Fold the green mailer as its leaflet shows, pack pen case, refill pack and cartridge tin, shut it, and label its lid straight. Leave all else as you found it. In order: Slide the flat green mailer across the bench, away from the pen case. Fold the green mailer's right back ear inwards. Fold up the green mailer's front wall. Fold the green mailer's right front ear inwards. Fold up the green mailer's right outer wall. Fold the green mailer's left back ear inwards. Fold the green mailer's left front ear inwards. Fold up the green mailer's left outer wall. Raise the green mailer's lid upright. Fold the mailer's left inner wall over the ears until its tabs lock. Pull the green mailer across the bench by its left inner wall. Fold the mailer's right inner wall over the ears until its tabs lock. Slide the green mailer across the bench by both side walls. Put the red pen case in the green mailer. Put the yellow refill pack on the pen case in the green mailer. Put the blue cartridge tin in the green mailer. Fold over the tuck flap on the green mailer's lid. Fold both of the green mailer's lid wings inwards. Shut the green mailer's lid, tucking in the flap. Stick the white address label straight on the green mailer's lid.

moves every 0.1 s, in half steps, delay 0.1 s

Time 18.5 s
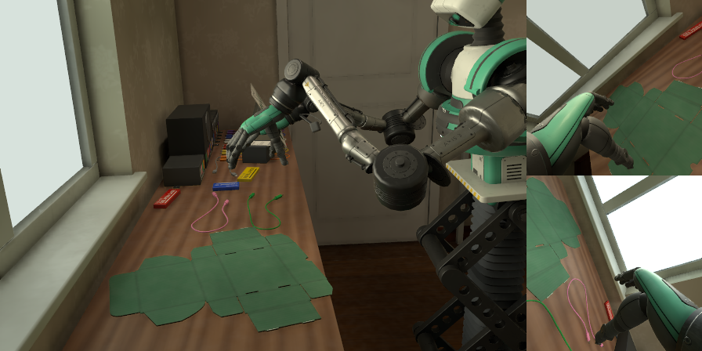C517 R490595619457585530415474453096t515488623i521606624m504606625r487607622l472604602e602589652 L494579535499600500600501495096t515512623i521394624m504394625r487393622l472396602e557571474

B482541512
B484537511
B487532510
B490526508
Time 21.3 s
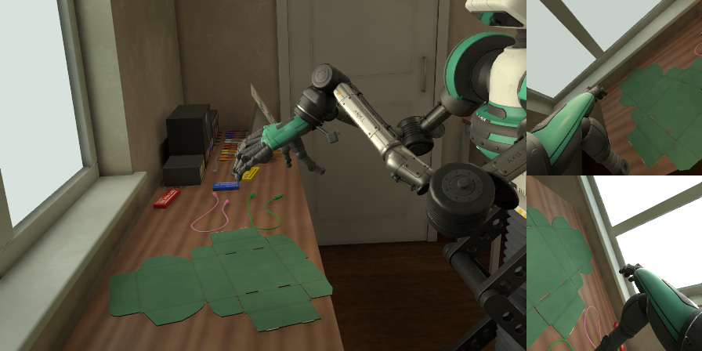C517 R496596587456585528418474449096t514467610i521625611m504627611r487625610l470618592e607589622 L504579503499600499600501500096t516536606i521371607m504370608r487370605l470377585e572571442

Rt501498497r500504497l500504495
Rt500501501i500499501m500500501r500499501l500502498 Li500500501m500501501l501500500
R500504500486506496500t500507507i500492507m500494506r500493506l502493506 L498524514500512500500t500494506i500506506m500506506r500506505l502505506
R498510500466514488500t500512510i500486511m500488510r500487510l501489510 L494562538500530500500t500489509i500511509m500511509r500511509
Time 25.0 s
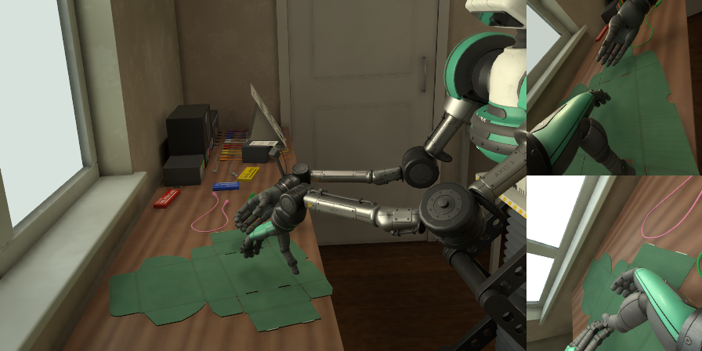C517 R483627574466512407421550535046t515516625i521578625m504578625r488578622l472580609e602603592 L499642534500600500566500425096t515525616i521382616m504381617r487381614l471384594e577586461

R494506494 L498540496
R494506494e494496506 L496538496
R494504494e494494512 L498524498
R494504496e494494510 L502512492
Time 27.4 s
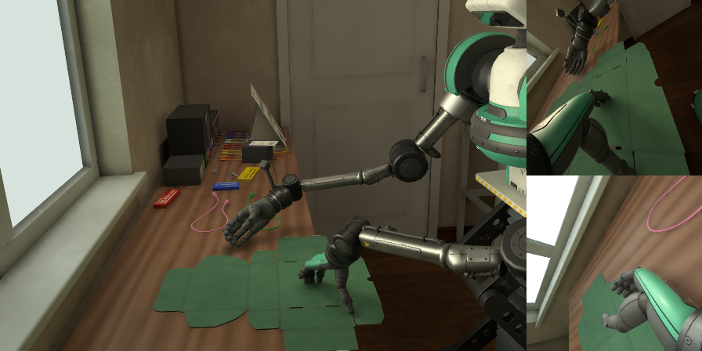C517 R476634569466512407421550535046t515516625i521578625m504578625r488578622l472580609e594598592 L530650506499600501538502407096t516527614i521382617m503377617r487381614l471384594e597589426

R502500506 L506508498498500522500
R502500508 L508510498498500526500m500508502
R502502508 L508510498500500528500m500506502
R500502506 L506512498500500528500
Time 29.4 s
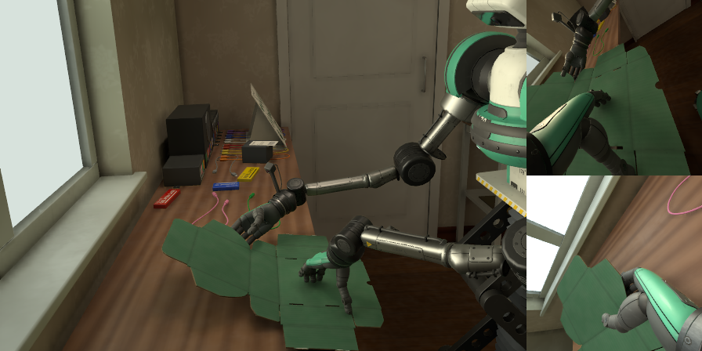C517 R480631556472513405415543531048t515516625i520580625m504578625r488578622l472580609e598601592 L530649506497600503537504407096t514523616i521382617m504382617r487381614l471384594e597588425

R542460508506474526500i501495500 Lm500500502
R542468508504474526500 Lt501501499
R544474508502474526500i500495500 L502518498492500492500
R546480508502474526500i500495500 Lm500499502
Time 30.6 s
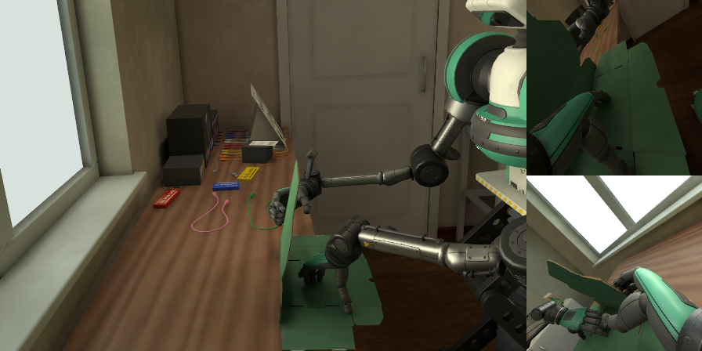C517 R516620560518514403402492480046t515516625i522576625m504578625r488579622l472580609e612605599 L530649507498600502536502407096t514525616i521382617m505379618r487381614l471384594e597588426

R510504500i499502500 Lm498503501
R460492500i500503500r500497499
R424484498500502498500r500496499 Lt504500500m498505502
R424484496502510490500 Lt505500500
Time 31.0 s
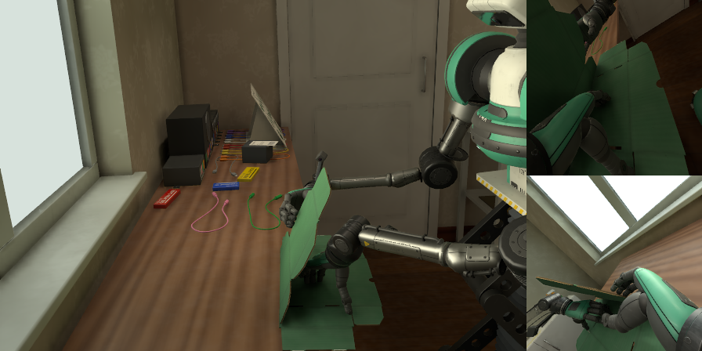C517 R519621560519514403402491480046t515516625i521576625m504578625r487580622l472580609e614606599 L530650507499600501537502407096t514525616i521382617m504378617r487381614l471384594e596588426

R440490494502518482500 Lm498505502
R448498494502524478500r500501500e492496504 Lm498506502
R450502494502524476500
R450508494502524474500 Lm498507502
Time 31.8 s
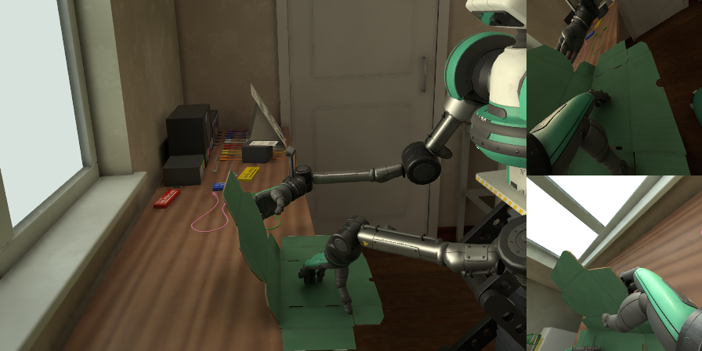C517 R495620561496513401402517506047t515516625i521578625m504578625r487578621l472580609e604602599 L530650507499600501536501407096t515525615i521382617m504379617r487381614l471384594e596588426

R500514568 Lt504499500m498509503
R498508540
R498502514i501500500
Lm499509504
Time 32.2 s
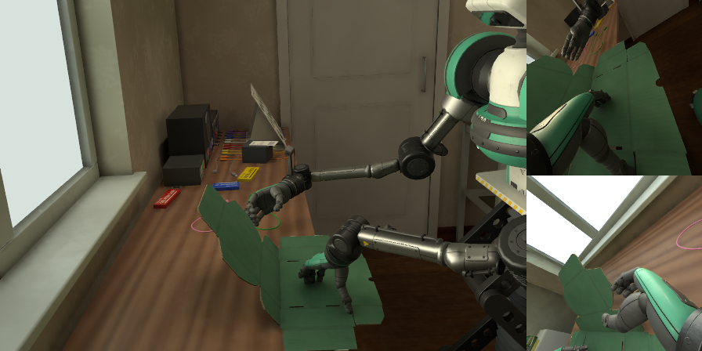C517 R495623574496513401402518507047t515516625i520577625m504578625r487578621l472580609e602600602 L530650507499600501536502407096t516525615i521382617m503379617r487381614l471384594e596588426

Lm499510504
hold
R496504500506498502500 L504506496t503505498i500495496m499505500r500495497l500496496
R492514502520492506500 L504482494t502511491i500489491m499497494r500491493l499493492
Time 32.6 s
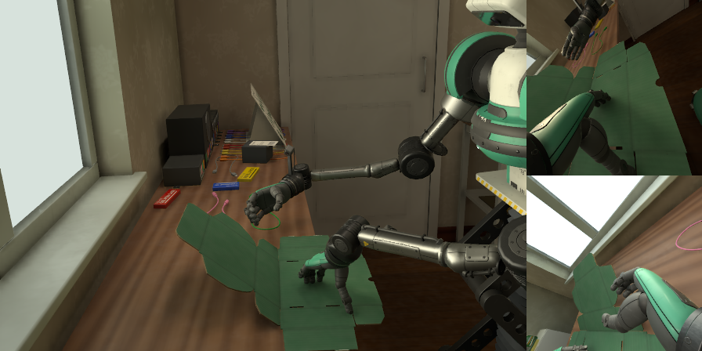C517 R495623574496513401402518507047t515516625i521577625m504578625r487578621l472580609e602600603 L530650507499600501536502407096t516525615i521382617m503380617r487381614l471384594e596588426

R486520502532488508500 L494472504498506498500t501512490i500489491m500495493r500491493
R486522504538488510500 L470482532498526500500t498506493m501489492r500493494
R486522506538488510500 L454504556498542500500t497501498m501492496l499496496
R486524506538486510500 L446512564498546500500m501494498
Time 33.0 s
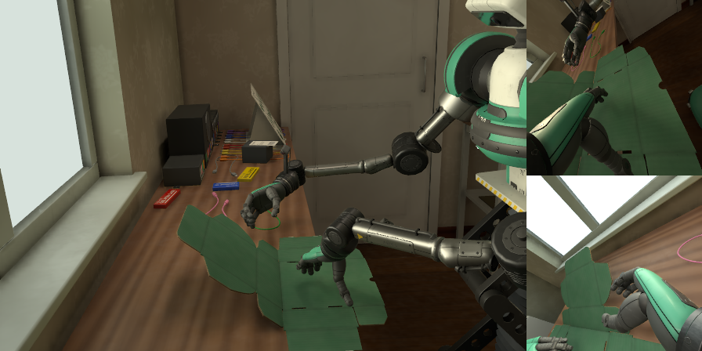C517 R493628574502533406401511502047t515516625i521577625m504578625r487578621l472580609e597596604 L528646509500600500529500404096t518537606i521371608m503375610r487371606l471380589e592587429

R486524502538486510500 L454516554500540500500l499496496
R488524498538488510500 L476520528500522500500l499497496
R490526494538488510500 L496524504
R494530488538488510500 L502526496
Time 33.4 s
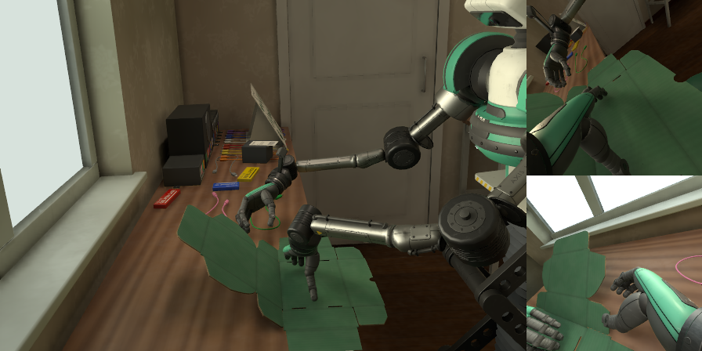C517 R490634576507559419400504494047t515516625i521577625m504578625r487578621l472580609e593592605 L519650520501600499501499400096t515536606i521370607m504370608r487369605l470376585e581586447

R498534478532490510500 L500524498
R504538460520492506500 L496518496498496500500m500502501
R508534458 L494516492t500499501m500502502
R504518474502500500500 Lm499503502
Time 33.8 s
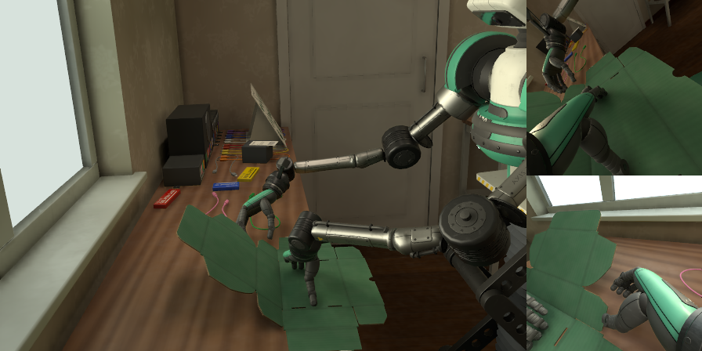C517 R490642571509576436401500486047t515516625i521577625m504578625r487578621l472580609e592592603 L518652520500600501502501400096t515537605i521370607m505368606r487369605l469375583e581587448

L498516492m498504503
hold
Lt499499502m497505504
hold
Lt498498502i500501501m497506505
R496502500 Lm497506505
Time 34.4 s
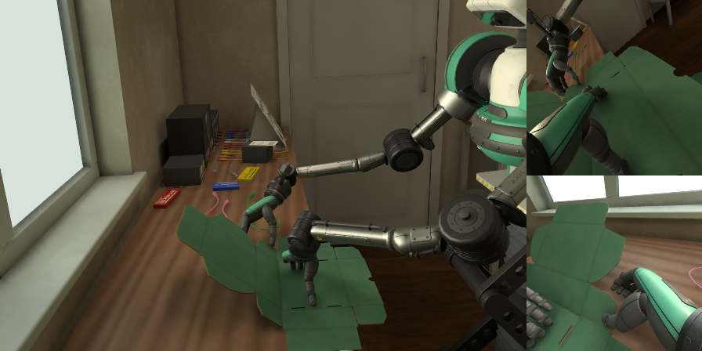C517 R491644568509577436401500486047t515516625i521577625m504578625r487578621l472580609e592594602 L518652520499600500502500400096t516537606i521370607m505367606r487369605l469375583e581587448

Lm496507505
hold
Lt498498502i500501500m496508505
hold
R500502500 Lm496509505
R518502506 Lt498498502
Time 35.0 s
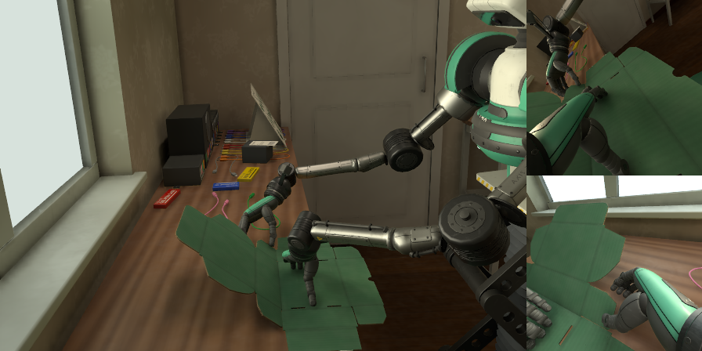C517 R491644568509577436401500486047t515516625i521577625m504578625r487578621l472580609e592594602 L518652520499600501502501400096t516537606i521371607m504367607r487369605l469375583e581587448

R540502514 Lt497498502i500499500
R552494512 Lm497510505
R554484506
R552480496500502500500e560510538 Lm498510506
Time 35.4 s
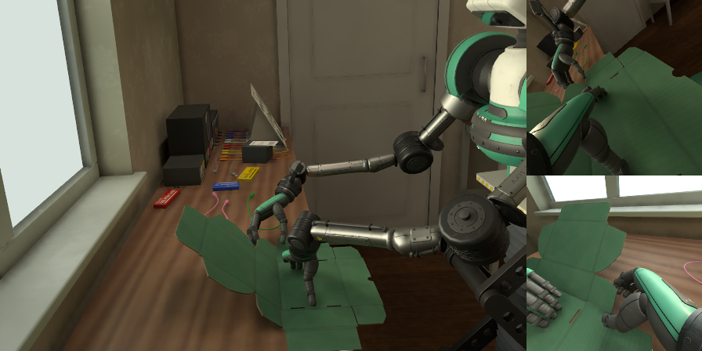C517 R500643570508577436401500486047t515516625i521578625m504578625r487578621l472580609e601597607 L518652520499600501502501400096t515537606i521370607m503368607r487369605l469375583e581587448

R552480488500504498500
R550482476500504498500 Lm498511506
R542482466498506500500i499498500
R528484456498506498500
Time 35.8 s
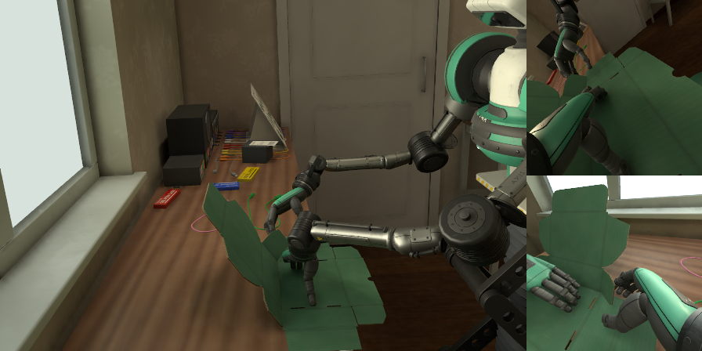C517 R511638567506577436400500490048t515516625i521579625m504578625r487578621l472580609e614599614 L518652520499600501502501400096t515537606i521370607m503368607r487369605l469375583e581587448

R512486450500506498500i500497500 Lt498497502m499512506
R496490446500506500500
R484494444500506500500
R472500446500506500500 Lt498497503m499513506
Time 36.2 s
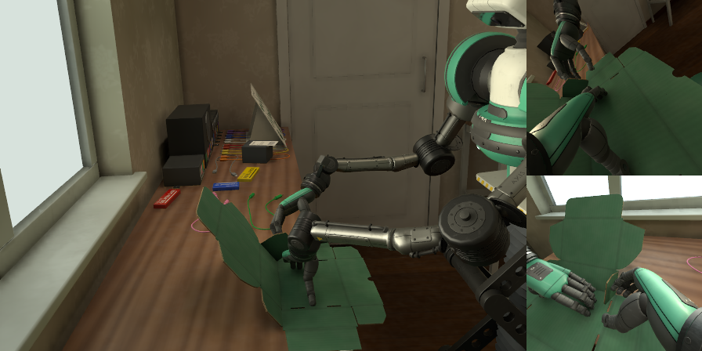C517 R513636556503577436400500495047t515516625i521577625m504578625r487578621l472580609e617601612 L518652520499600501502501400096t515537605i521370607m504368607r487369605l469375583e581587448

R466506450500506500500 L500518492496498498500
R476508468500506498500
R490504490
R502496526500500500500i500501500 Lm499513506
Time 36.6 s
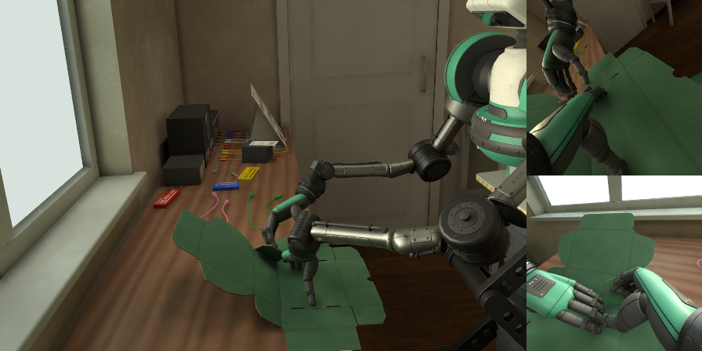C517 R508636547501577436400500500046t515516625i521576625m504578625r487578621l472580609e612603605 L517652520499600501503501400096t514537606i521370607m504369607r487369605l469375583e581587448

R508488560
R506486578 Lm499514507
R500490580i500501500 Lt500496504m500514507
R496490578
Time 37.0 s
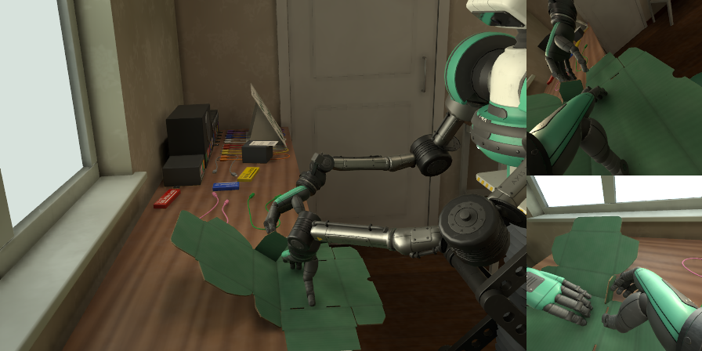C517 R509634560500577436400500499046t515516625i521577625m504578625r487578621l472580609e615601611 L517652520499600501503501400096t514537606i521370607m503369608r487369605l469375583e581587447

R496492576
R496496552
R498498520
R498500504500500500500
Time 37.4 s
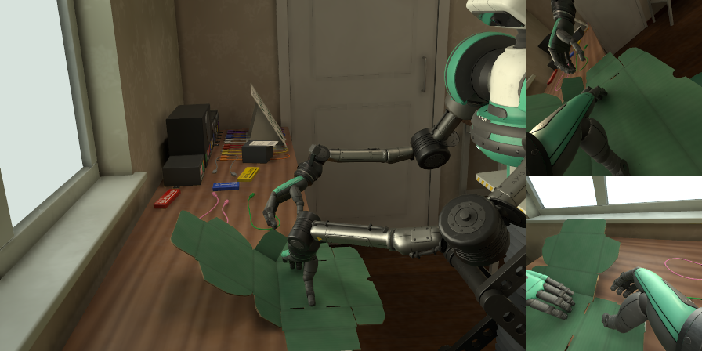C517 R509632573500577436400500499047t515516625i521577625m504578625r487578621l472580609e616597617 L517652520499600501503501400096t514537606i521370607m503370608r487369605l469375583e581587447

hold
Lt500496503m501513507
R510506496500498506500t500497500i500504500m500503500r500503501l500503500
R550524480502488526500t500491500i500509500m500508500r500509501l500509500
R590542466502476544500t500486500i500514500m500513500r500514500l501510499
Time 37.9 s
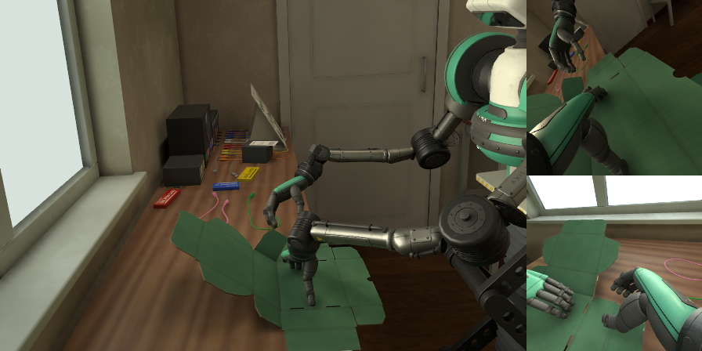C517 R510633573499577436400498499048t515516625i521578625m504579625r487579621l472581609e618598617 L517652520499600501503501400096t515537606i521370607m504370608r487369605l469375583e581587447

R608548462502472552500t500483500i500516500m500516500r500516500l501511497 Lt500496504
R608546464502474554500t500482499i500516500m500517500r500514499l500512495 Lm500513506
R606548464502474554500t500483496i500516497m500518498r500514499l499515493
R604548464502474554500t500483493i500516494m500518495r500518495l499515491
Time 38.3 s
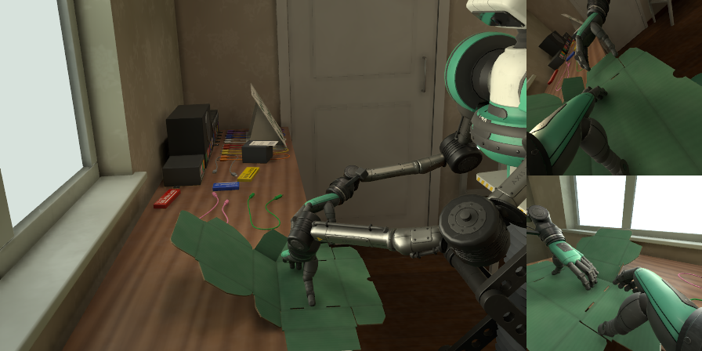C517 R531642565484575436409464480086t515496625i521598626m504597626r487597622l473596607e641602614 L517652520499600501503501400096t515537606i521370607m504370608r487369605l469375583e581587447

R608550462502474554500t500481491i500517491m500515493r500517493l500515490
R610552462504472554500t500477486i500521487m500516490r500515491l499514488 Lm501513506
R610552462504472556500t500482486i500519485m500513490r500514490l497516485
R606552458502472556500t500490491m500512491e524498470
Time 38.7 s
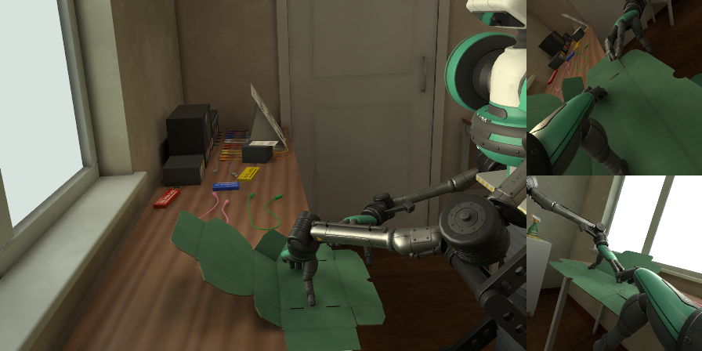C517 R554652557468567433436433463096t515474615i521618618m504618618r487618615l472613596e658605596 L517652520499600501503501400096t515537606i521370607m504370608r487369605l469375583e581587447

R584562444500476546500m500507494r500509493e498502496
R558572432500482534500l499503497e474512492
R522580420500488518500i500501499e450522482 Lt501496503
R490580414e432526466
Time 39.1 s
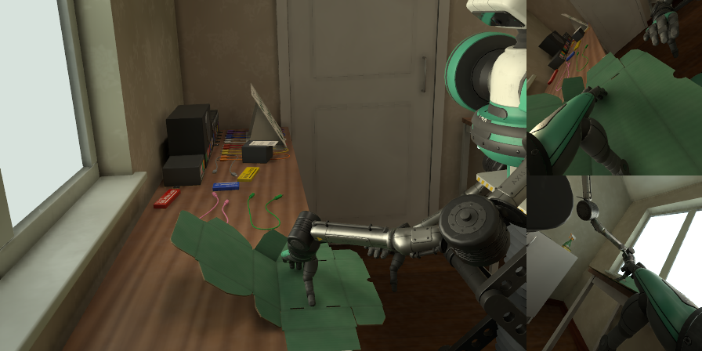C517 R572665545459555427470417454096t515464606i521629608m504630609r487630605l469624584e659606591 L517652520499600501503501400096t515537606i521370607m504370608r487369605l469375583e581587447

R452562420e416526456
R422536432e408520456 Lm501511505
R428518460e426510474
R456502486
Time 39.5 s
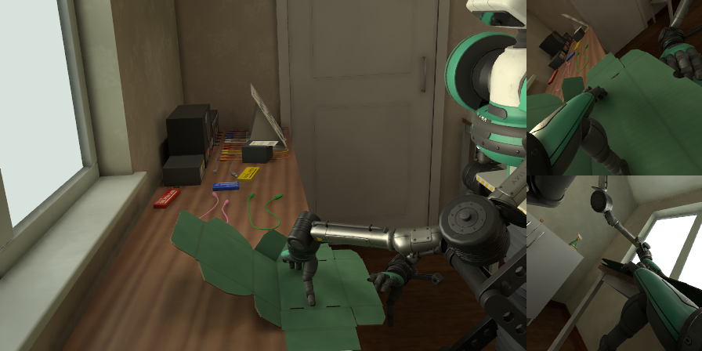C517 R563678528459554426474416453096t515464606i521630607m504630608r487631605l469624585e641612583 L517652520499600502503502400096t515537606i521370607m504371608r487369605l469375583e581587447

R486472500506504498500 Lt500495503
R508440504510508494500 Lm500510505
R514424508520514486500
R510420508528520482500m501502498 Lm500509506
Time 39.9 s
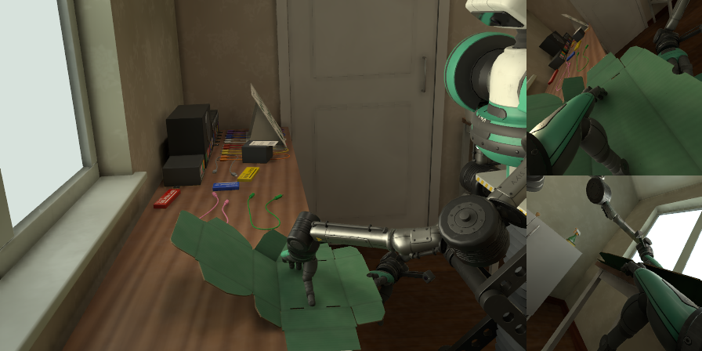C517 R559673527459558430470418450096t515464606i521630607m503629610r487631605l469624585e645611584 L517652520499600502503502400096t515537605i521370607m504371608r487369605l469375583e581587447

R494426504526522482500m501503498l500501498
R476436500522520484500l501503497e526478548 Lm500508506
R464444500522518484500r500502498l500505494e496486556 Lt501496504m500508505
R458454498520518486500m500499500l498507492e480496540 Lm501508505
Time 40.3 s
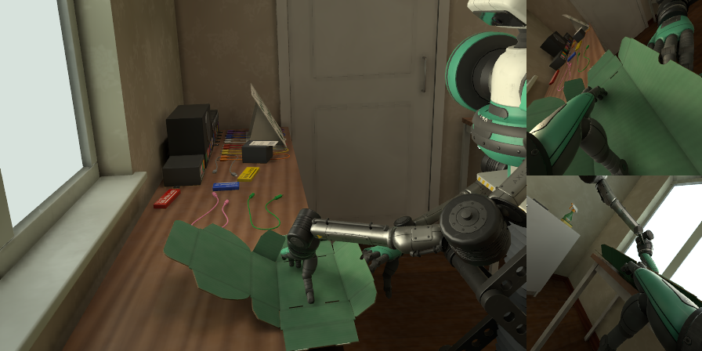C517 R560659529460576449451435442096t515464606i521630607m504631608r488629606l471618591e660605594 L517650520498600502503502400096t513537605i521370607m503371608r487369605l469375583e581587447

R452468494516516488500r500502498l498509490e484510490 Lt504496504
R450480496514516488500r499503498l497510489e496520432 Lt505496504m503507505
R456494500516516484500l498506492e502520404 Lm504507505
R472500504512510488500l500501499e500512428 Lt505497503
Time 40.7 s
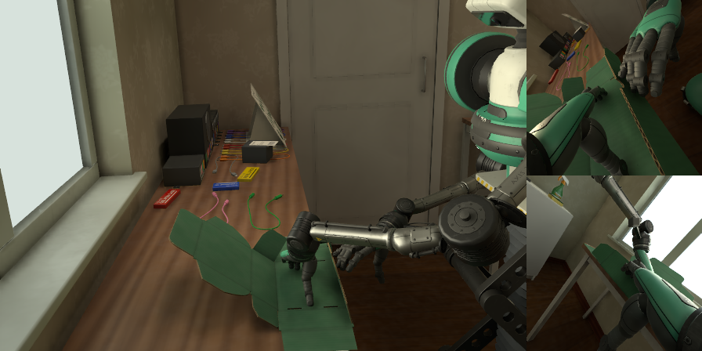C517 R551653528462585464438448441096t515464606i521630607m505630608r491628605l469625583e658606593 L517652520499600502503502400096t513536606i521370607m502371609r487369605l469375583e581587447

R488502504504502496500r495504498l500499502 Lm505507505
R508508504494494504500l501498503 Lt506497502m505507504
R524510502488488510500r495502499 Lm505506504
R532512504486486512500r495500500
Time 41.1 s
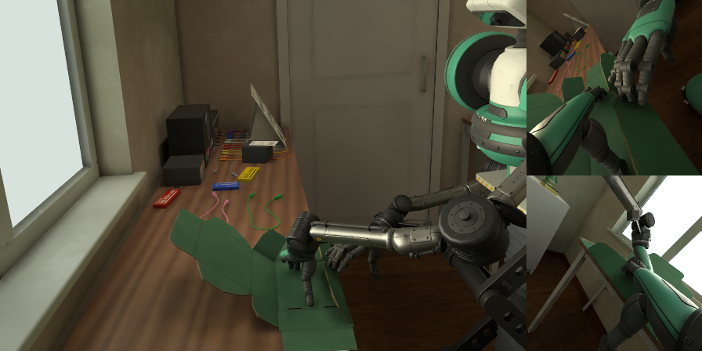C517 R549652528463587467435451442096t515464606i521630607m505630608r489633603l469626583e658607588 L517652519499600502503502400096t514536606i521370607m503371609r487369605l469375583e581587448

R534514504486486512500r497499501e492482570
R530530506486486514500r498498502e506496508 Lt504498502
R524548504482482516500r499498502 Lm504505503
R522556502476480518500r500498502 Lt504498501
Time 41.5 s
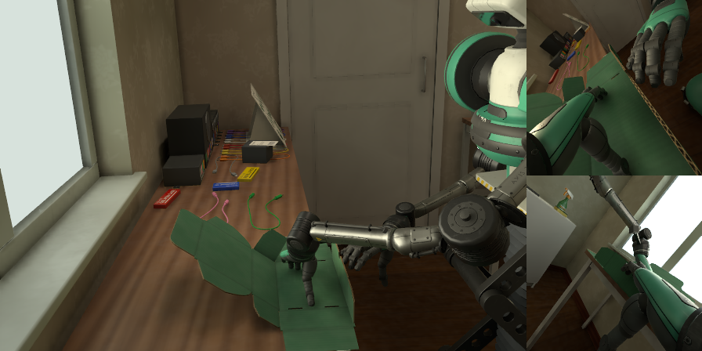C517 R557655529459579454447439441096t515464606i521630607m505630608r485633603l469625583e658604600 L517652520499600502504502400096t515536606i521370607m504371609r487369605l469375583e581587447

R518544500480486516500r502499501 Lt503499501
R508522500490494508500r503499500 Lt502499501
hold
Lt501499501m502505503
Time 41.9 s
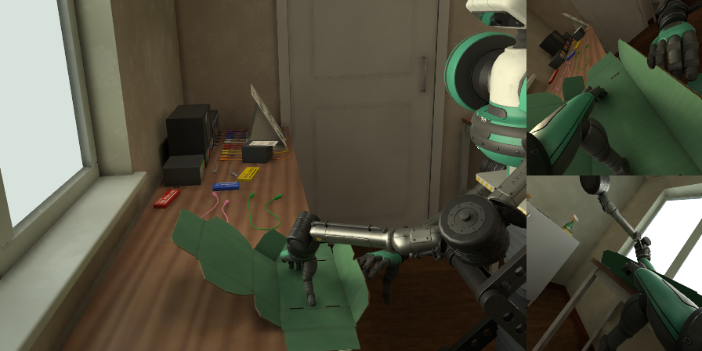C517 R560663528456567440461426445096t515464606i521630607m505630608r486631605l469625583e658607589 L517652520499600501503501400096t517536606i521370607m505370608r487369605l469375583e581587447

R500500500 Lt501500500
Lt500500501m502504503
Lt500500501
R500500500 Lt500499500
R502500500 Lt500499500m501503503
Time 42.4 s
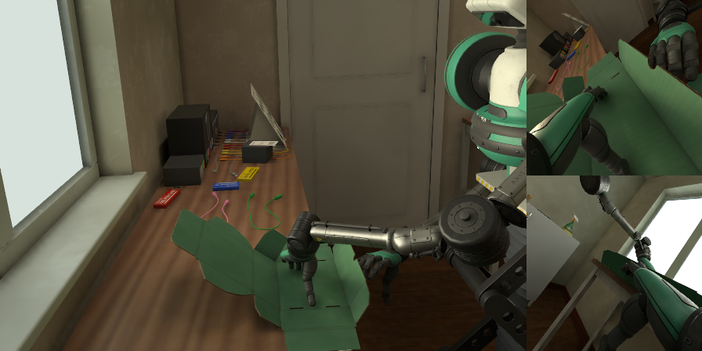C517 R561663528457568440460426445096t515464606i521630607m505630608r488631604l469625583e658607589 L517652520499600501504501400096t516537606i521370607m505371608r487369605l469375583e581587447

hold
hold
hold
R510500540504516494500 Lt500501500
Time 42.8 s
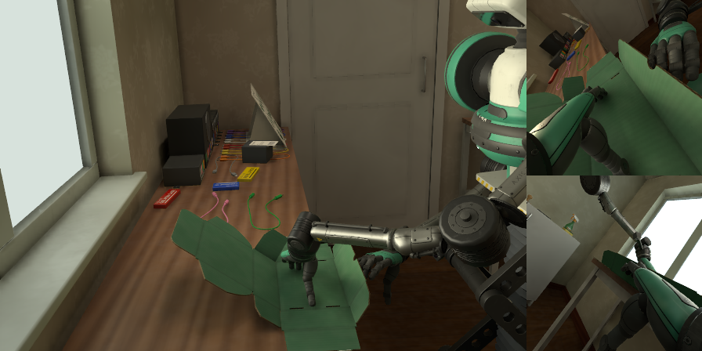C517 R561663528457568440460426445096t515464606i521630607m505630608r488631604l469625583e658607589 L517652520499600501504502400096t516536605i521370607m504370608r487369605l469375583e581587447

R520498582508534490500e568468516 Lm501503503
R526496596510542488500e574458520
R526496596510544488500e570458508 Lt499500500
R524498594510544488500e566460486 Lm501502503
